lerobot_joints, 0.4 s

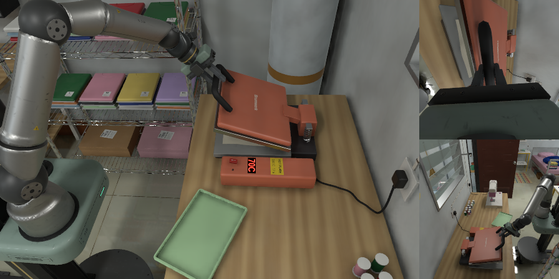R joints -54 29 1 95 -51 41 0, 491 450 1026, 65 4 -76, 76 0 65, 22. Torso joints 497. Camera 593 -431 1644, -12 70 -71, 99 10 -7
{"j1.pos": -54.5, "j2.pos": 28.7, "j3.pos": 0.9, "j4.pos": 94.6, "j5.pos": -51.3, "j6.pos": 41.2, "j7.pos": -0.3, "grip.pos": 20, "t1.pos": 496.7}

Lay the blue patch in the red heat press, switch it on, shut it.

{"j1.pos": -58.7, "j2.pos": 32.9, "j3.pos": -1.3, "j4.pos": 99.6, "j5.pos": -55.5, "j6.pos": 38.2, "j7.pos": 9.8, "grip.pos": 17, "t1.pos": 496.7}
